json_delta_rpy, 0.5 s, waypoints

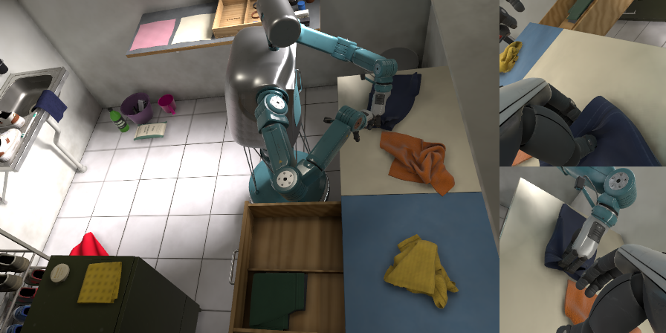R 408 -247 961, 1 0 -100, 54 84 0, 51, tips 15 14 125, 21 79 125, 4 80 125. L 473 -89 836, 1 5 -100, 21 98 5, 0, tips 16 -43 121, 20 -58 124, 5 -57 123. Base. Camera 355 -1178 2121, -25 55 -79, 97 10 -24

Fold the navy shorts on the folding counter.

{"right": {"position": {"x": 0.0, "y": 0.1, "z": -0.5}, "thumb": {"thumb_x": -0.3, "thumb_y": 0.5, "thumb_z": 0.0}, "index": {"index_x": 0.0, "index_y": -0.4, "index_z": 0.0}}, "left": {"position": {"x": -0.1, "y": 1.6, "z": -2.0}, "rotation": {"roll": 0.4, "pitch": 0.1, "yaw": 0.5}, "thumb": {"thumb_x": 4.6, "thumb_y": -31.9, "thumb_z": -17.8}, "index": {"index_x": -0.7, "index_y": 26.2, "index_z": -11.2}, "middle": {"middle_x": 0.1, "middle_y": 13.7, "middle_z": -4.9}}, "base": {"forward": -0.3, "left": 0.1, "turn_left": 0.0}}
